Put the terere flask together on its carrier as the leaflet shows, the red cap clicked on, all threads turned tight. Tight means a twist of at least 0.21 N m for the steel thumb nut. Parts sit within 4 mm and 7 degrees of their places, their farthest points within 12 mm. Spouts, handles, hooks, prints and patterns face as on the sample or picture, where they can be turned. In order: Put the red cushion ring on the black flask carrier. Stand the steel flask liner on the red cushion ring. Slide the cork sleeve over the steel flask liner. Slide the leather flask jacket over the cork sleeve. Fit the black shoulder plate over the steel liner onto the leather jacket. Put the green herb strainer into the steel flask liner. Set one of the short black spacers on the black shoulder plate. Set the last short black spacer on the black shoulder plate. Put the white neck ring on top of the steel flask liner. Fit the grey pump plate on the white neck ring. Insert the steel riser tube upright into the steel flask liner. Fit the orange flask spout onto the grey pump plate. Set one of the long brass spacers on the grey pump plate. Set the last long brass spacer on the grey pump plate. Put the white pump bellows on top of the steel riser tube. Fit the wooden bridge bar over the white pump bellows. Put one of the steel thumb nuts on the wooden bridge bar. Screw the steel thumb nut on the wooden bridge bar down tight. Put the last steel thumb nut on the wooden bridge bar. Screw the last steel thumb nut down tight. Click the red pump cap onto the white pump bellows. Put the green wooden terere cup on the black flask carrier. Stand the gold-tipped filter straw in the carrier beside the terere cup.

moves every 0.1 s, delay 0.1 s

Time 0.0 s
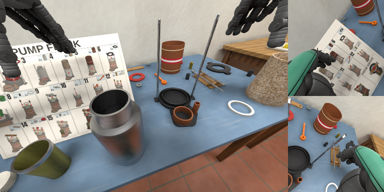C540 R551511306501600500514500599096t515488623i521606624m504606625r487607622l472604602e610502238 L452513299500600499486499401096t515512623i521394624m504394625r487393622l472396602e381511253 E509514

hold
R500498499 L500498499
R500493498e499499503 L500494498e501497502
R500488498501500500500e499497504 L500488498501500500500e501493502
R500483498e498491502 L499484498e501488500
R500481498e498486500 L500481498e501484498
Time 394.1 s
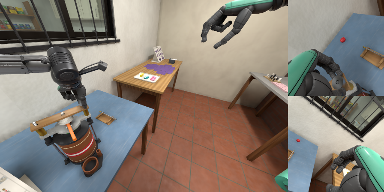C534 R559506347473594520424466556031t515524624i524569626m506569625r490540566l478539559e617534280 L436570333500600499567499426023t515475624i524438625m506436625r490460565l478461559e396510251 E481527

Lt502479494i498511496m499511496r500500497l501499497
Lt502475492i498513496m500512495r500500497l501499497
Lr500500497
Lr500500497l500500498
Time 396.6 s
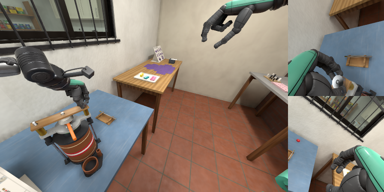C534 R559506347473594520424466556031t515524624i524569626m506569625r490540566l478539559e617534280 L436570333499600499516499401019t518473624i525440625m505438625r490457556l478458551e388515242 E481527

L501499501501521500500e495507495
L501499501501514499500
L500499501
L500499501500501500500
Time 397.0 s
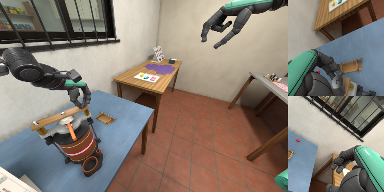C534 R559506347473594520424466556031t515524624i524569626m506569625r490540566l478539559e617534280 L437571334500600499488499401019t516473624i524439625m505438625r490457556l478458551e385518240 E481527

hold
L501499501500501500500
L501499501500509500500
L501499501500518500500
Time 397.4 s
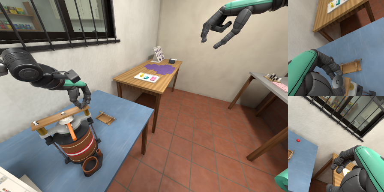C534 R559506347473594520424466556031t515524624i524569626m506569625r490540566l478539559e617534280 L436571334499600500487499401019t516473624i524439625m505438625r490457556l478458551e385518239 E481527

L501499501500522500500
L501499501500522499500e499506501
L501499501500514499500
Lt497466486i496516494m500515492
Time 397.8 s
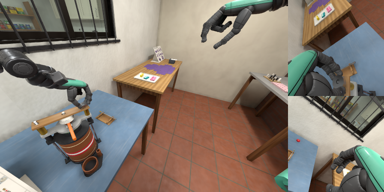C534 R559506347473594520424466556031t515524624i524569626m506569625r490540566l478539559e617534280 L437571334500600500460499408019t516473624i524439625m505439625r490457556l478458551e384521239 E481527

hold
L501499500499501500500
hold
hold
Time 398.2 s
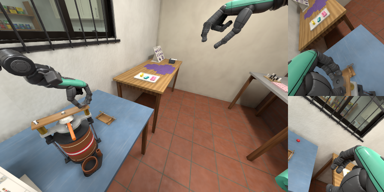C534 R559506347473594521424466556031t515524624i524569626m506569625r490540566l478539559e617534280 L437570334500600499456499410019t517473624i523438625m505439625r490457556l478458551e384521239 E481527

Lt495466486i498518493
hold
hold
hold
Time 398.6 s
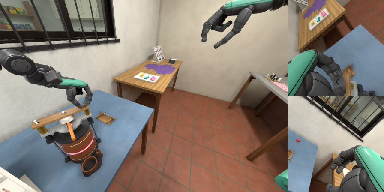C534 R559506347473594520424466556031t515524624i524569626m506569625r490540566l478539559e617534280 L437570334500600499456499410019t517473624i525438625m505439625r490457556l478458551e384521239 E481527

hold
hold
L500499500500508500500
L500499500500515500500
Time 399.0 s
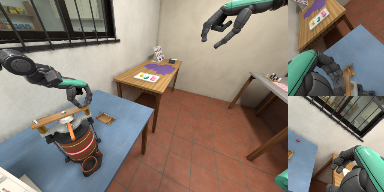C534 R559506347473594520424466556031t515524624i524569626m506569625r490540566l478539559e617534280 L437570334500600499455499411019t516473624i525439625m505439625r490457556l478458551e384521239 E481527

L501499500500518500500t494467486
L501499500500517500500
L501499500501511500500
hold
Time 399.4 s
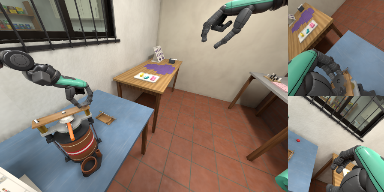C534 R559506347473594520424466556031t515524624i524569626m506569625r490540566l478539559e617534280 L437570334500600499436499423019t517473624i525438625m505439624r490457556l478458551e385524241 E481527

L500499500500502500500
hold
Lt492466485
Lt497475492i497514495m501511495
Lt497491498i499505499m500504499
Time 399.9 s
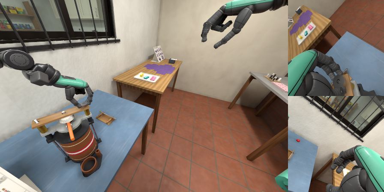C534 R559506347473594520424466556031t515524624i524569626m506569625r490540566l478539559e617534280 L437570334500600499435499424020t517473624i524438625m506439625r490457556l478458551e384524241 E481527

Lt500501500i500499500m499500500
Li500499500m499499500
Lt499501500i500498500m500498500
Lt499501500i500498500m500498500
Lt498504500i500493500m500494500r500501501l500501501
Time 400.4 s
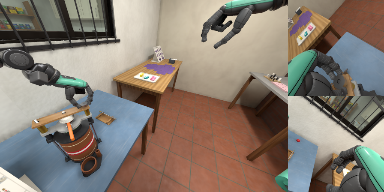C534 R559506347473594520424466556031t515524624i524569626m506569625r490540566l478539559e617534280 L437570334500600499435499424025t518476624i524435626m505437625r490457556l478458551e385525241 E481527

Lt497508500i500491500m500490500r500500503
Lt498506500m501491500r500501504l500502505
Lt498501500i499496500r500501503l500501504
Lr500503504
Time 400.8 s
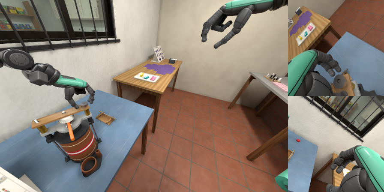C534 R559506347473594520424466556031t515524624i524569626m506569625r490540566l478539559e617534280 L437570334500600499434499424041t516483624i524427626m506427625r490458560l478460554e385525241 E481527

Lr500502504l501501503
Lr500502503
Lr500500502l501501503
Lr500500502
hold
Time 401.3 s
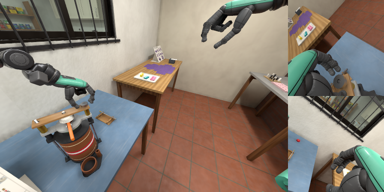C534 R559506347473594520424466556031t515524624i524569626m506569625r490540566l478539559e617534280 L437570334500600499434499424040t515481624i524426626m506426625r490460564l479462558e385525241 E481527

Lr500499501l500499501
R500501501t500497500i500503500m500503500 L500498500
R502508506499503499500t500492500i500509500m500509500 L500490500
R504517512498506499500t500492500 L499480498
R508529522498510498500 L491469491501498499500e496490487
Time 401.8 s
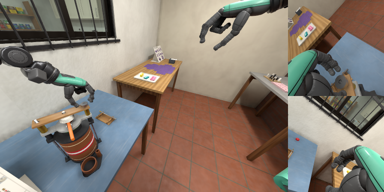C534 R560508348474594520426467558041t515519624i524575626m506575625r490540566l478539559e617534280 L437568334500600499435499424040t515481624i524426626m506426625r490459566l479461560e385524241 E481527

R510538530497513498500 L481462483503496498500e491490475
R511544533496515497500 L471461474505494497500
R511547535496516497500 L464463469505492497500
R511547536496516497500 L461462467505492496500
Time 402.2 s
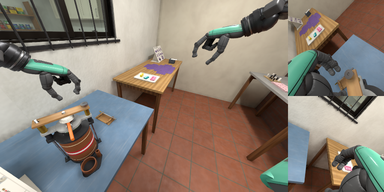C534 R564525361481596519437473573048t515516624i524578626m506578625r490540566l478539559e619535275 L428553326503600505440505420040t515481624i524426626m506426625r490459566l479461560e381521232 E481527

R512547537496516497500 L462462467505492496500
R512548537496516497500 L463462466506492496500
R512548537496517498500 L462462466506492497500
R512548537496517498500 L462463466505492497500
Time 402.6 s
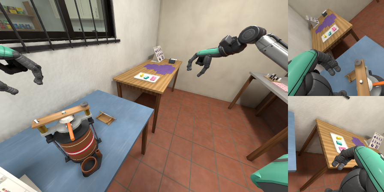C534 R569545376488598517455480587048t515516624i524578626m506578625r490540566l478539559e618538277 L412537313507599514451516414040t515481624i524426626m506426625r490459566l479461560e377525214 E481527

R512548537496516498500 L462463467505492497500
R512549537496516498500 L462463467506492497500
R512548537496517498500e483513522 L462462467506492497500
R512549537496517498500e479513525 L463463467506492497500
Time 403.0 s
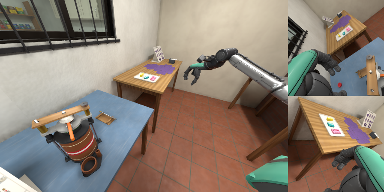C534 R575566391494599512476487596048t515516624i524578626m506578625r490540566l478539559e613544285 L396521299509597524462526411040t515481624i524426626m506426625r490459566l479461560e376528201 E481527

R512548537496516498500 L466466469505492498500
R512549537496516498500 L474474476504494498500
R512548537496517499500 L482482484503496499500
R511546535496516499500 L490491492
